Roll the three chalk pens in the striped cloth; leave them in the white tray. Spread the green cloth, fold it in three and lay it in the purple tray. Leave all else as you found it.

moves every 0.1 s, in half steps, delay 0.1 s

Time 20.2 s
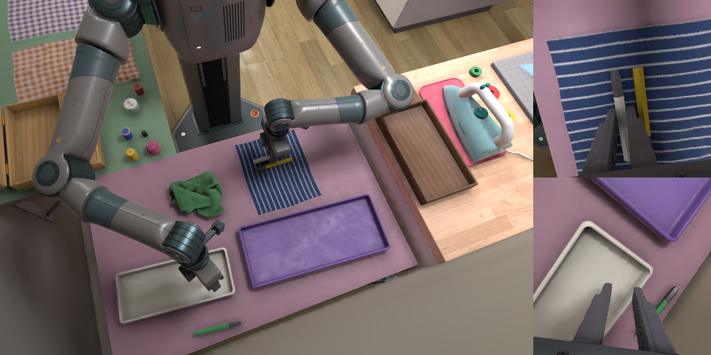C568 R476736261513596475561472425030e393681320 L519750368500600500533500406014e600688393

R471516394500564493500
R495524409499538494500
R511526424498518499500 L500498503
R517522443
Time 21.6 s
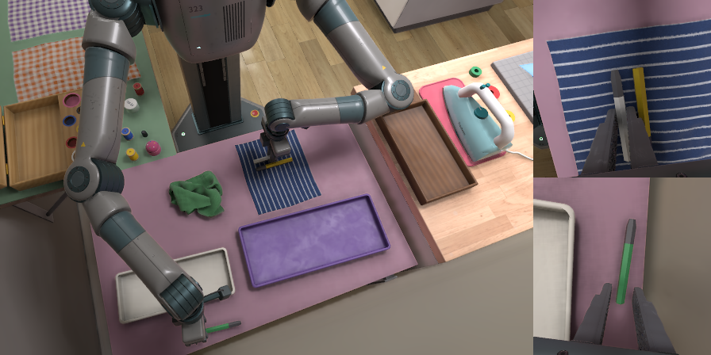C568 R472743234506596471521471407030e411680318 L520750368500600500533500406014e600688393

hold
hold
L500498503
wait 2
R501502498 L500496503500500500510
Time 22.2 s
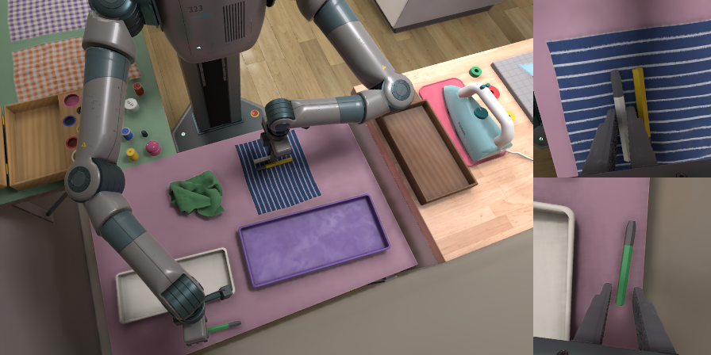C568 R473743234506596471521471407030e411680318 L520750368500600500533500406014e600688393

R500508493 L503490502500500500506
R502520491500498500500 L512472504
R500530490 L526452505
R499530494 L557438507e549446528
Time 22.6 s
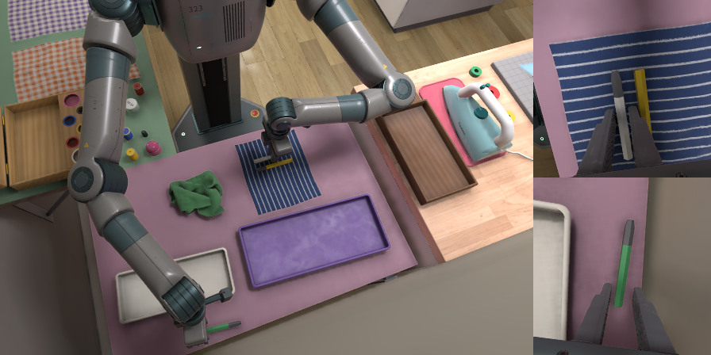C568 R473745233506596472522471407030e413680318 L521748368500600500533500406020e601687393

R500524497 L587430510500500500514
L612430510
R502504504500500500477 L625432513
L629434514
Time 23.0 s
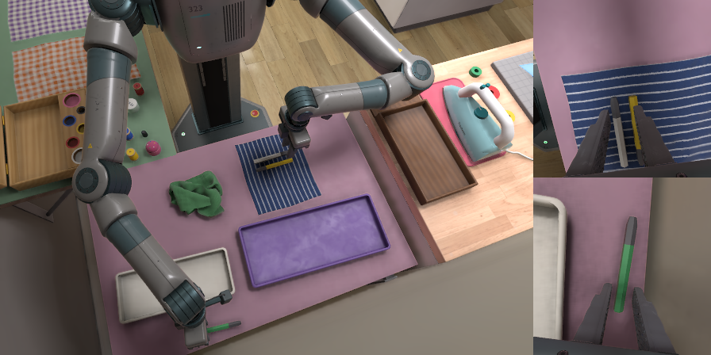C568 R473749232507596472522471407027e415681318 L534737369500600500533500406034e611678400

R500498503 L631434515
R499490502 L629434514
R498476503 L629434514
R498450506 L629434514
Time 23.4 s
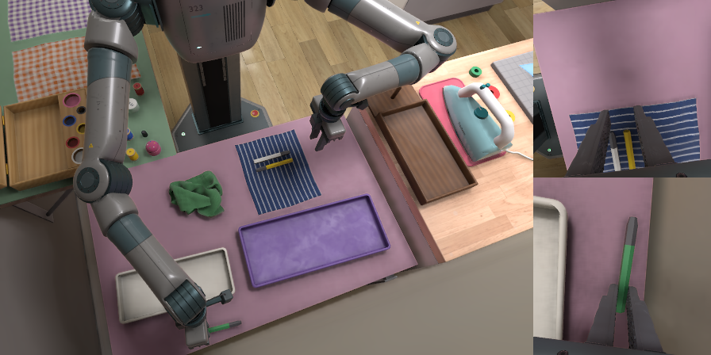C568 R473749232506596472522471407014e415681318 L556727371499600500533500406034e624669418

R495432514 L629434514
R487430540e456488500 L626436514e534454595
R482440569e434502506 L618440512
R486454599503498500500 L592452511
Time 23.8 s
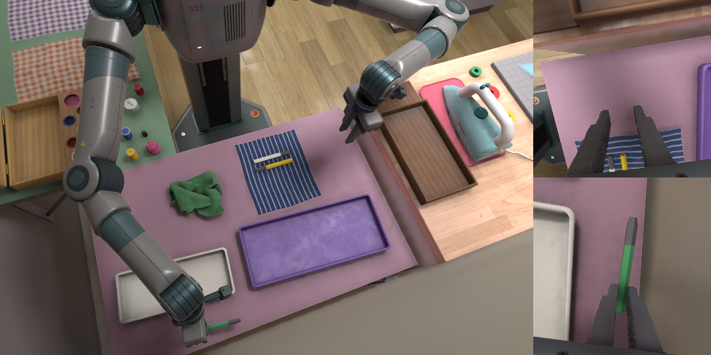C568 R472739236506596471522471407014e411678317 L577716374499600500533500406034e631661436

R496464619504498501500 L564466508
R514472632509498502500 L534480505
R529474639510498503500
R540476641510498503500
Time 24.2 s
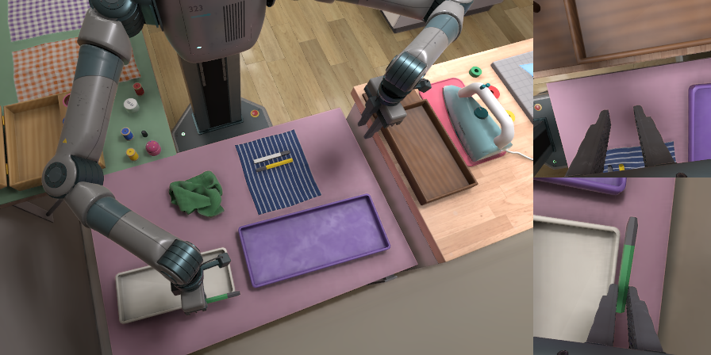C568 R472733254506596473523472407014e398680319 L588711375499600500533500406034e634657445

R544480642510496503500
R546486643510496503500
R545492645512496501500
R545498645512496501500e524508498
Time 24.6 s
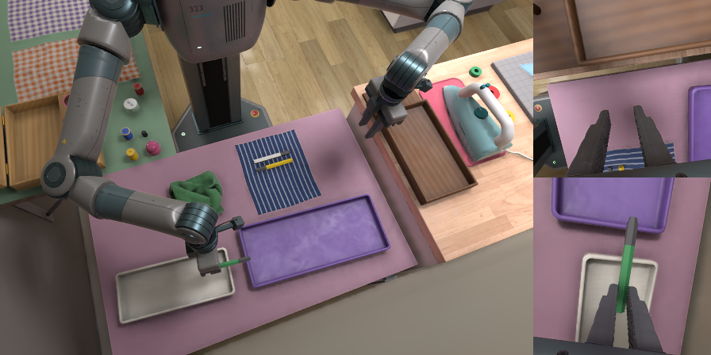C568 R479730277505597478525477406014e397681320 L588711375500600500533500406034e634657445

R545502645510496503500e528500496
R547504644512496504500e533484489
R546506643512496504500e540476487
R546506643513496502500e543466485
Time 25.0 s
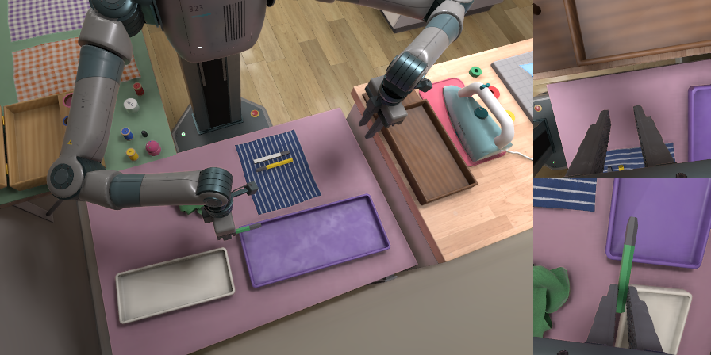C568 R486730300504598483527482405014e400682319 L588711375500600500533500406034e634657445

R545506645512496501500e551476488
R545504645512498501500e563478489
R545506648510498503500e570482490
R545510645510498503500e579492494
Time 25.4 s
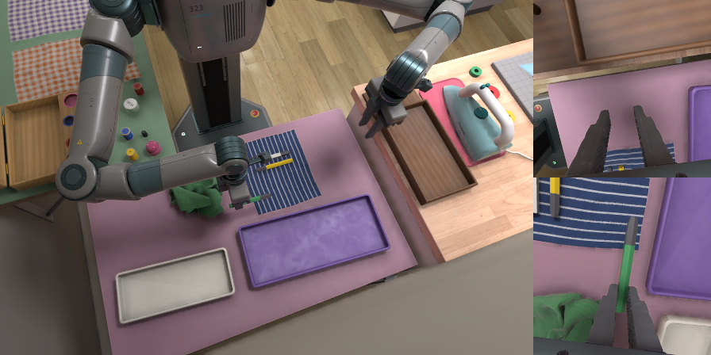C568 R493731320503599488529487405014e407678317 L588711375500600500533500406034e634657445

R544514642510496503500e587490497
R543520641510496503500e587496500
R542526638510496503500e592506506
R541532640510496503500e596524514
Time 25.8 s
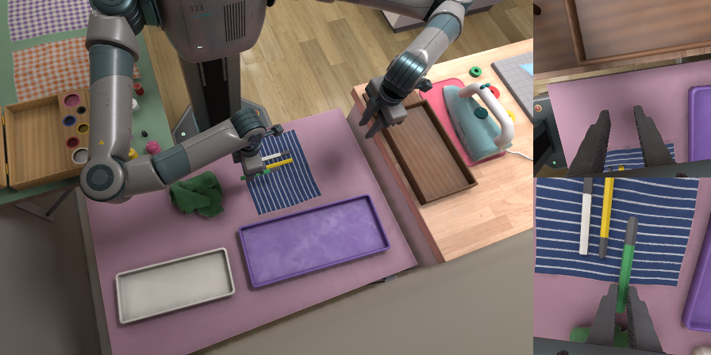C568 R501734346501600493531493405014e421675317 L588711375500600500533500406034e634657445

R540536634510496503500
R535542621509498502500
R529548599507498500500
R518550566
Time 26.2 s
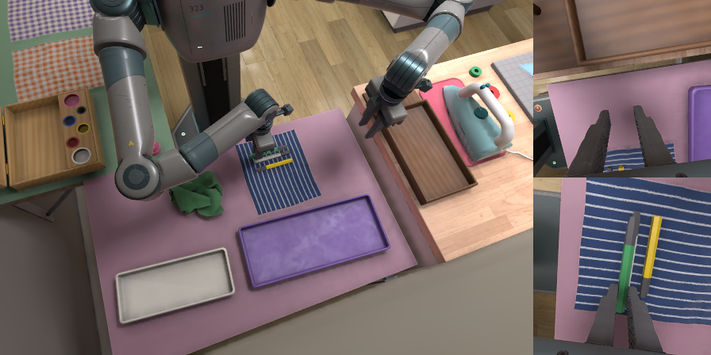C568 R508741367500600498533498406014e437680320 L588711375500600500533500406034e634657445

R508548536
R502536514
R499524504
hold
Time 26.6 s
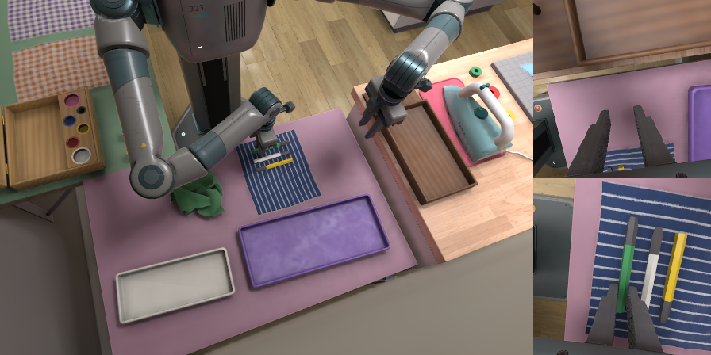C568 R509748373500600500533500406014e442687323 L588711375500600500533500406034e634657445

hold
L499498502
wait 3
R497500500
R496500499 L494496501
hold
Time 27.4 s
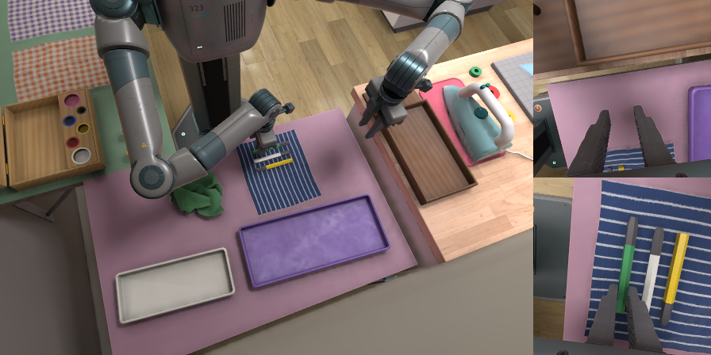C568 R510749373500600500533500406014e442688323 L588711375500600500533500406034e634657445

hold
hold
hold
R497498500500500500510
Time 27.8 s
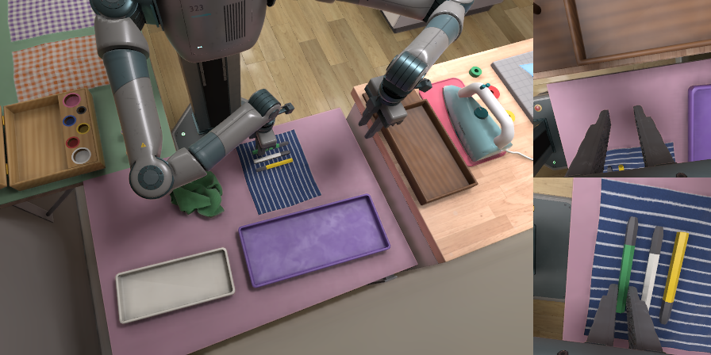C568 R509749373500600500533500406014e442688323 L588711375500600500533500406034e634657445

R499490502500500500506
R509474502
R523456502
R542448501
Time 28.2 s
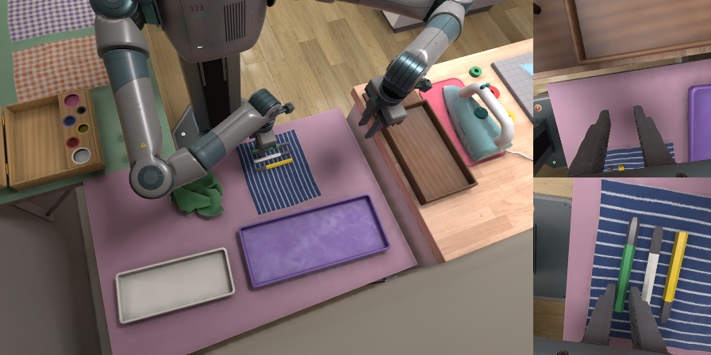C568 R510748373500600500533500406020e442687323 L588711375500600500533500406034e634657444

R550452502500500500514
R543466502
R526482502
R510492500
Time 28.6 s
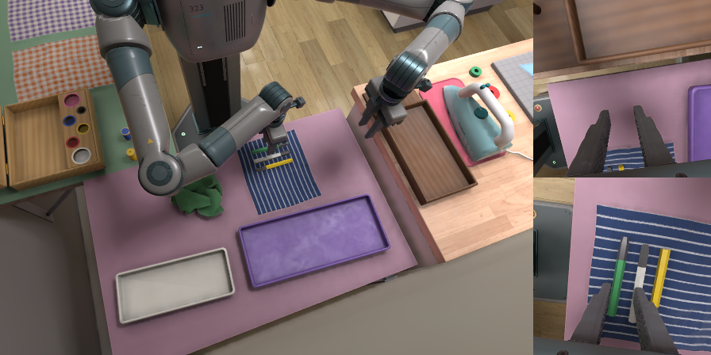C568 R517741373500600500533500406034e449682324 L588711375500600500533500406034e634657445

hold
hold
hold
hold
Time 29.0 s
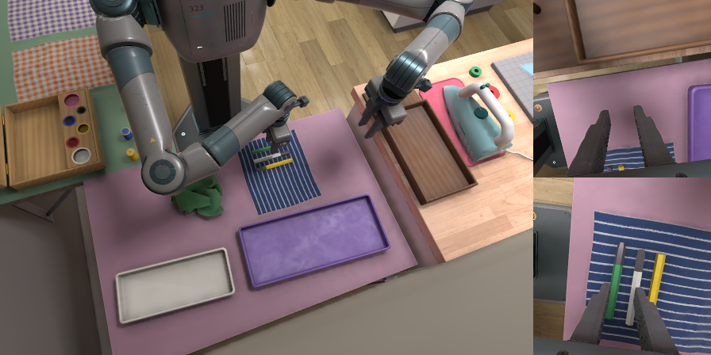C568 R518740373500600500533500406034e451682324 L588711375500600500533500406034e634657444

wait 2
B496500500
B483500500
B468500500
B460500500
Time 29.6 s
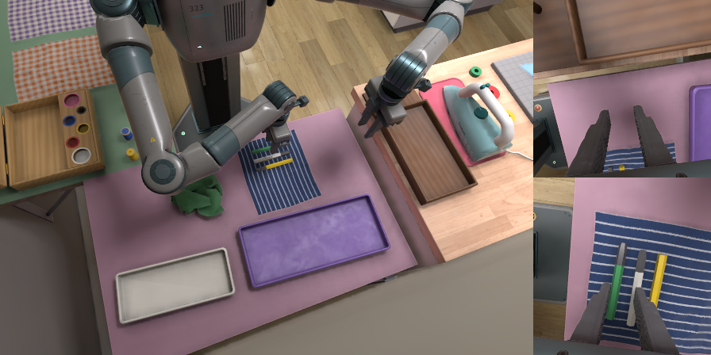C568 R518740374500600500533500406034e450682326 L587711376500600501533501406034e633657447

B463500500
B476500500
hold
hold
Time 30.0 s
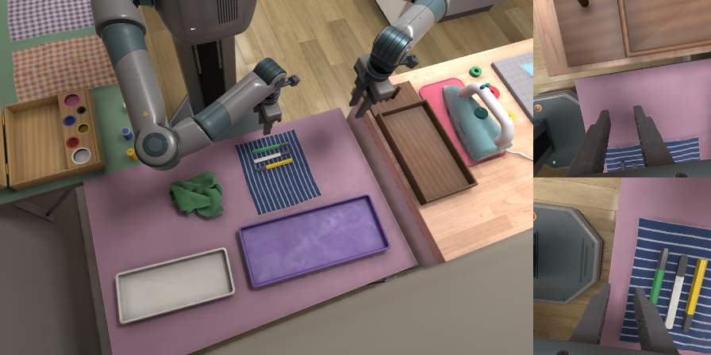C568 R512739391500600499533499406034e445682340 L581710392500600499533499406034e628657460

hold
hold
hold
hold
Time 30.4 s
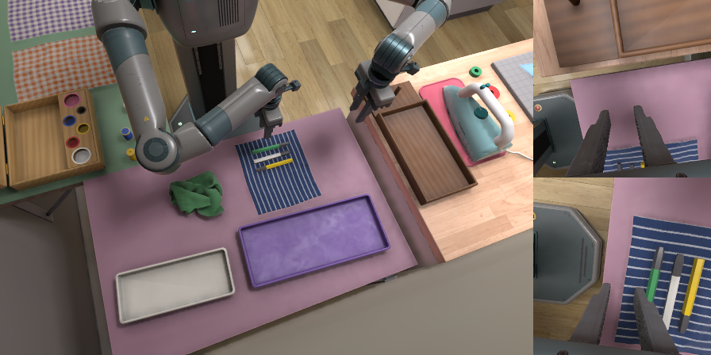C568 R513740387500600500533500406034e445682339 L582711389500600501533501406034e628657459

hold
hold
hold
hold
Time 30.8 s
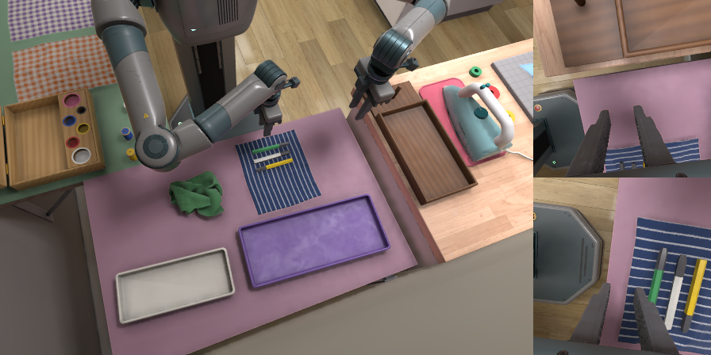C568 R513740389500600500533500406034e445682339 L582711390500600500533500406034e628657460

hold
R498508499
R500522493498500499500
R502542487497500498500
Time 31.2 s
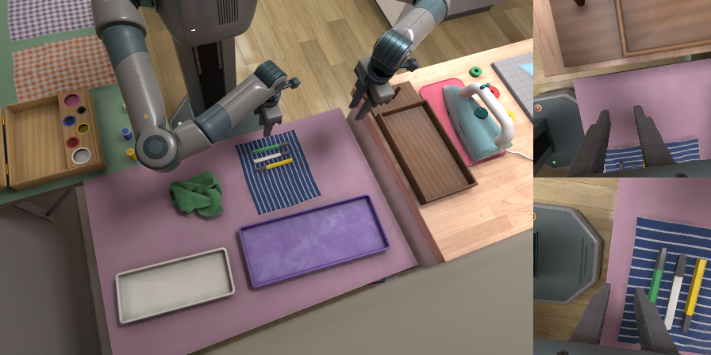C568 R513740389500600500533500406034e445682339 L582711390500600500533500406034e628657460

R505554484
R503552485
R503542490
R502526494498500499500
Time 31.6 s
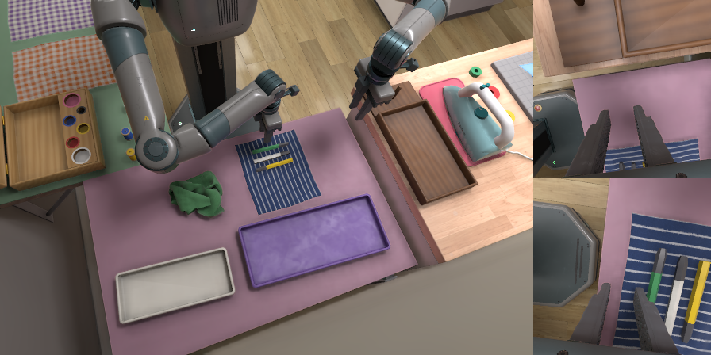C568 R514748386501600498533498406034e443686340 L582711390500600500533500406034e628657460

R502512491
R503504490
R502502487498500499491
R505502484
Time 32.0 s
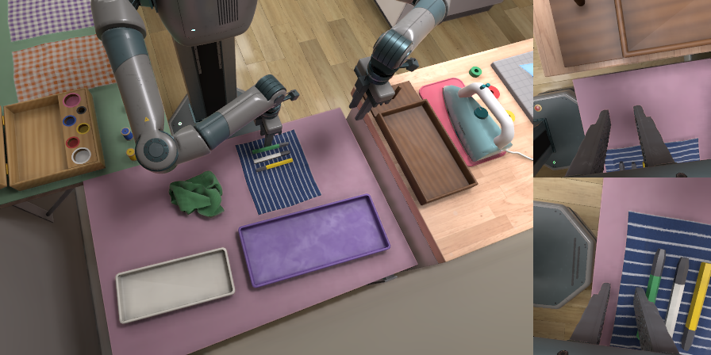C568 R514751385501600498533498406034e442687340 L582711390500600500533500406034e628657460

R503502482500500500482
R502502487
R502502491
hold
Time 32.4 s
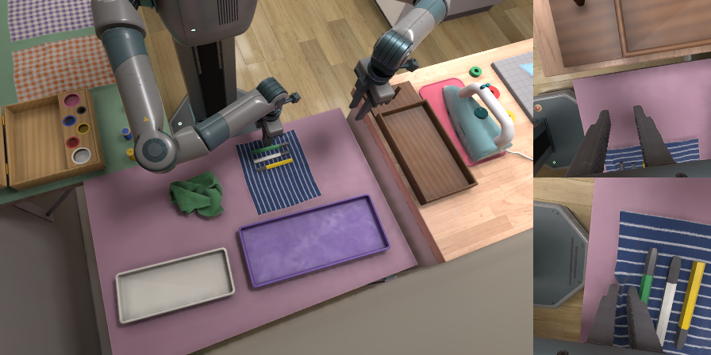C568 R515751382501600498533498406014e442687340 L582711390500600500533500406034e628657460

hold
hold
R497502500500500500493
R497502500500500500493
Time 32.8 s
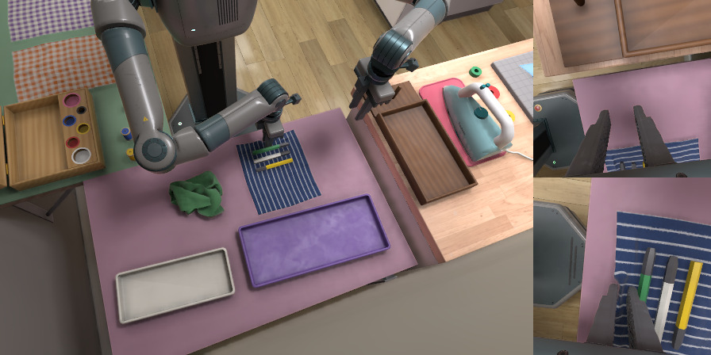C568 R515751382501600498533498406014e442687340 L582711390500600500533500406034e628657460

R497502500500500500493
R496504502500500500495
hold
hold
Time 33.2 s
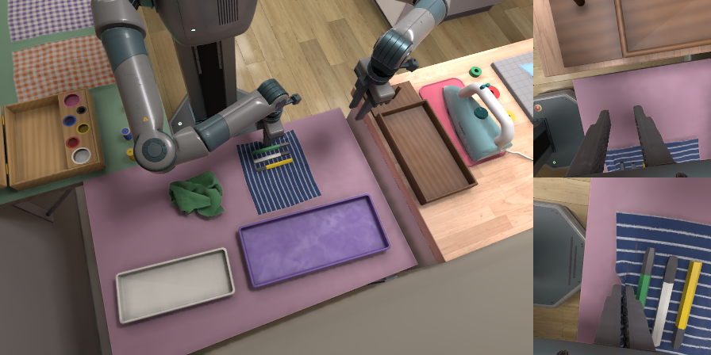C568 R515751381501600498533498406002e442686340 L582711390500600500533500406034e628657460

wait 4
R494500511
R490496520502500501500
R484492538504500501500
R480486550
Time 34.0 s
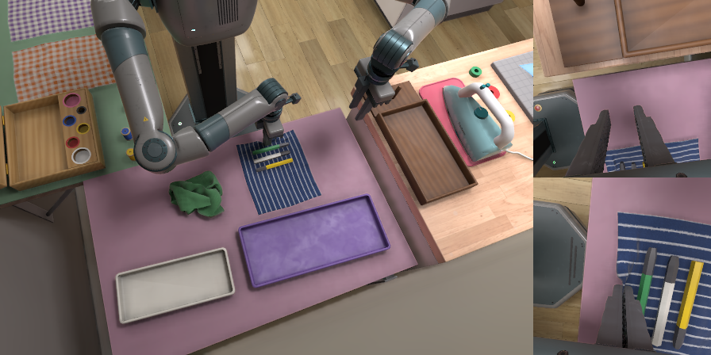C568 R515751382501600498533497406002e442687340 L582711390500600500533500406034e628657460

R484476545504500501500
R490466527
R501456496508500503500
R511452466514500505500
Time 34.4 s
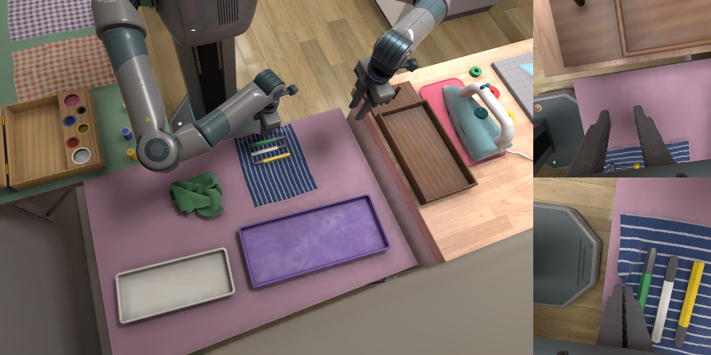C568 R513748389501600500533500406002e443687340 L582711390500600500533500406034e628657460

R517458440521500508500
R522472427526500509500
R525486422528500509500
R527500420530500510500
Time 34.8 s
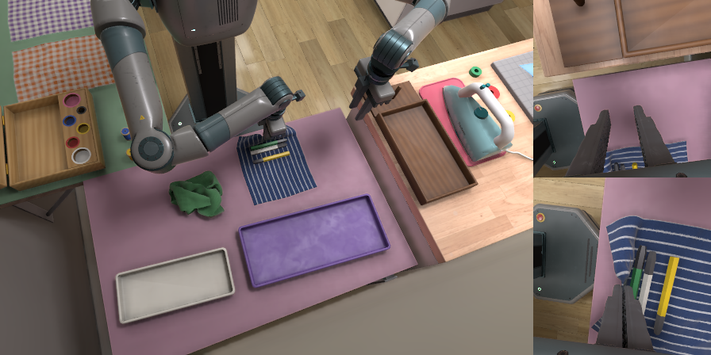C568 R515741382496599510533510406002e442682338 L582711390500600500533500406034e628657460

R525512426531500508500
R522522434530500510500
R516530445528500509500
R512532457524500508500
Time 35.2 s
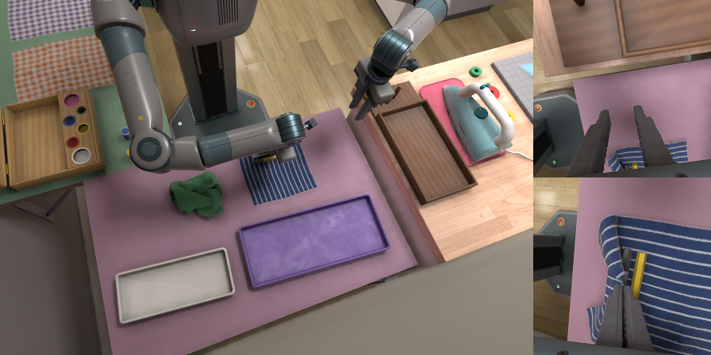C568 R520742369490596527532529410002e442683339 L582711390500600500533500406034e628657460

R507530470518500506500
R504524481510500503500
R502516491506500502500
R499506494502500501512
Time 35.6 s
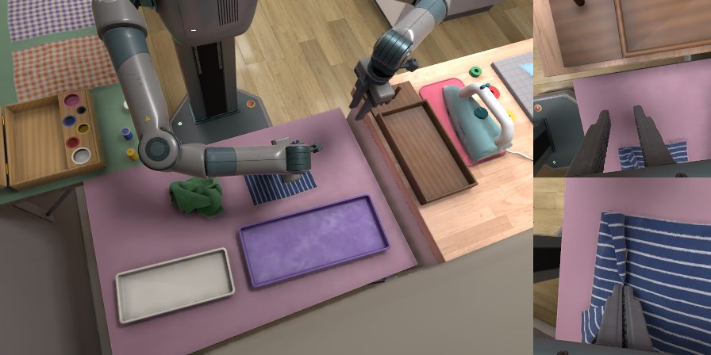C568 R522747363486591539530541414002e446685341 L582711390500600500533500406034e628657460

R500494493500500500500
R501482488494500498500
R502466491483500493500
R498454503468500489500
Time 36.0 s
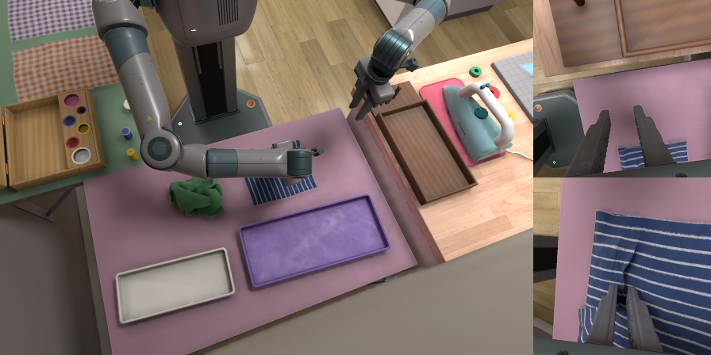C568 R522748362486591539530542414014e447685341 L582711390500600500533500406034e628657460

R487454530459500485500
R480464557453500483500
R470480577455500484500
R470490585461500486510
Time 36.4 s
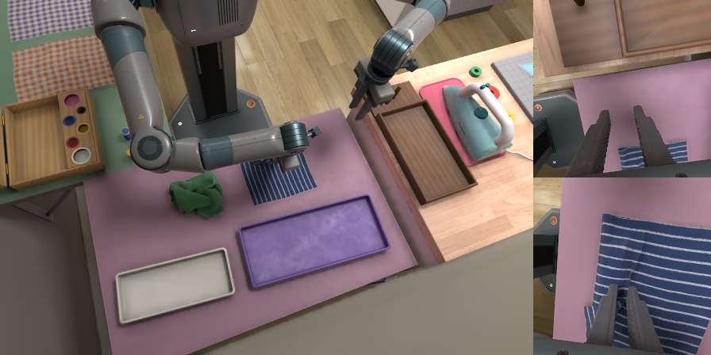C568 R521741364493598520533521408014e442680338 L582711390500600500533500406034e628657460

R474496568473500490500
R483500547485500494500
R489500524492500497500
hold
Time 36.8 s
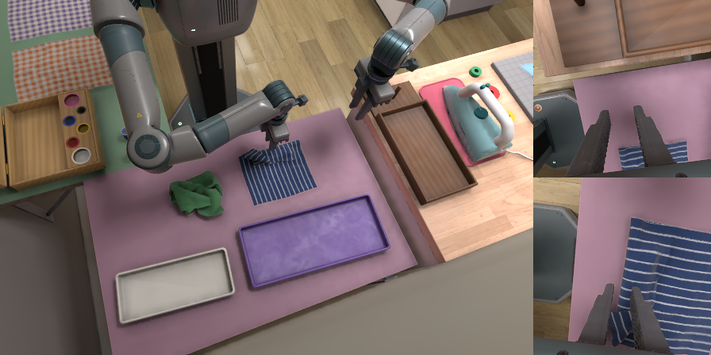C568 R517740376500600501533501406024e442678337 L582711390500600500533500406034e628657460

hold
hold
hold
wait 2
R497514500
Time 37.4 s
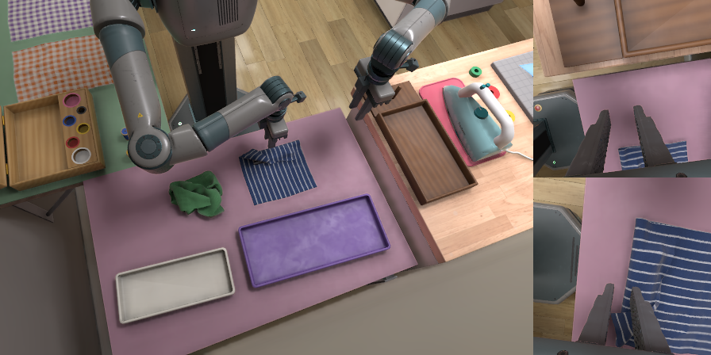C568 R517740377501600500533500406024e442679337 L582711390500600500533500406034e628657460

R498530499
R498542499
R500540497
R501528488
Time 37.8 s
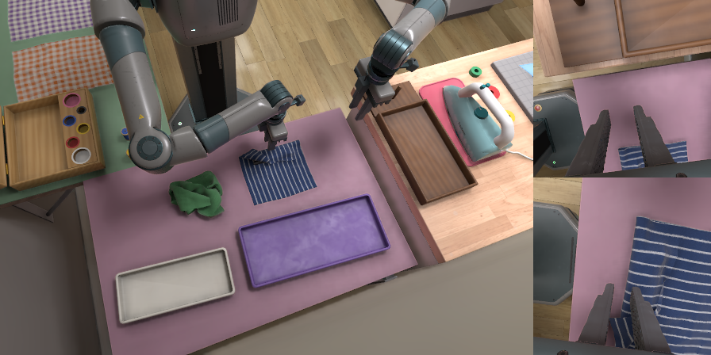C568 R517745377500600500534500406024e442681338 L582711390500600500533500406034e628657460

R506514475
R511506458
R517506443
R520506433
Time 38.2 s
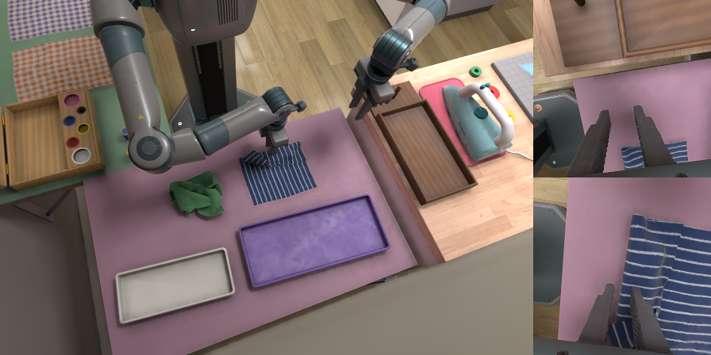C568 R519747372501600499534499406024e441682338 L582711390500600500533500406034e628657460

R522506429
R524506428
R524506428
R522506427500500500500
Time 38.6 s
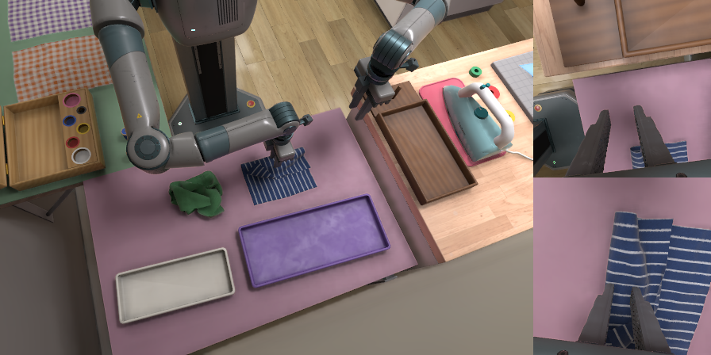C568 R523747361500600500534500406024e441680337 L582711390500600500533500406034e628657460

R521506428
R521506428
R520504433
R515492446
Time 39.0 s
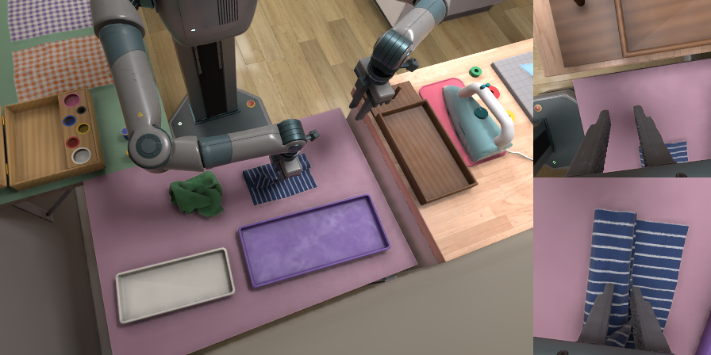C568 R527747349500600501533501406024e442678337 L582711390500600500533500406034e628657460

R509480467
R496470505
R485464541
R471474580
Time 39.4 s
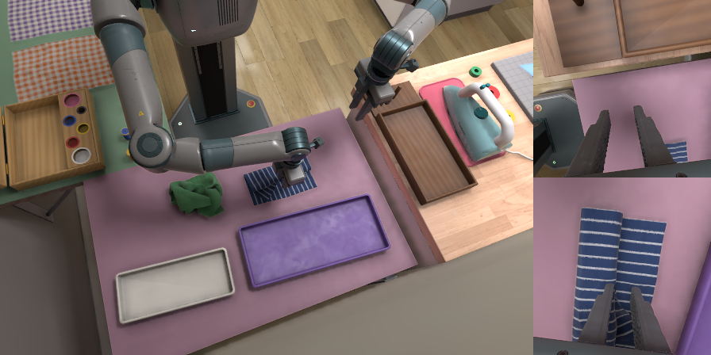C568 R528744345500600500533500406024e443676337 L582711390500600500533500406034e628657460

R465484598
R467494588
R476498562
hold
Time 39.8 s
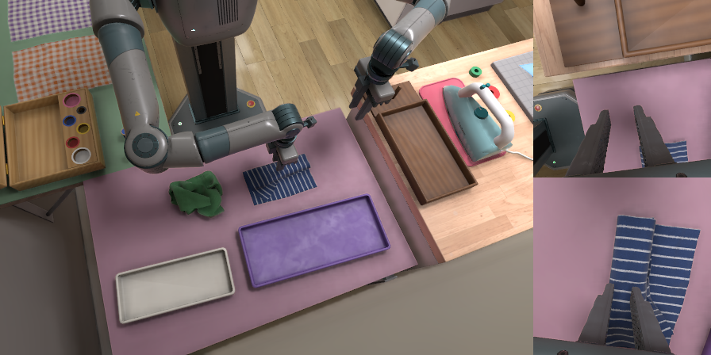C568 R523742359501600499534499406024e441676336 L582711390500600500533500406034e628657460

hold
R496498505
hold
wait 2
R496510509
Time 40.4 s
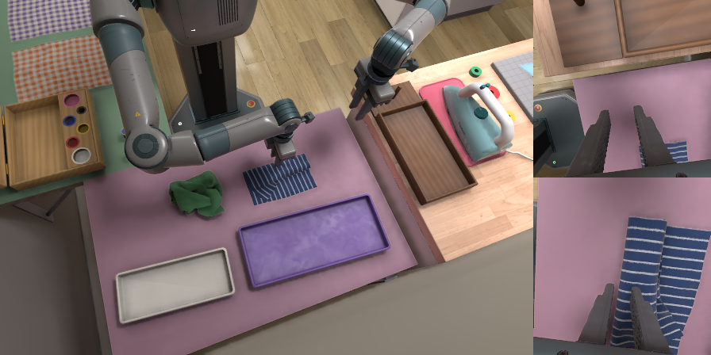C568 R522742362500600500533500406024e441676337 L582711390500600500533500406034e628657460

R494524515
R493534517
R496534509
R500524493
